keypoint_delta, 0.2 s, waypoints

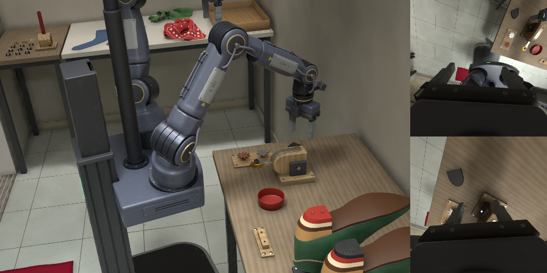R 274 867 1487, 0 100 0, 66 0 -76, 68. L -9 526 1724, 0 100 0, 35 0 -94, 110. Base. Camera 990, -3 50 86, 100 7 0

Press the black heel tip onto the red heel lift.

R498523548496499497503499503 L500500500 B500500500
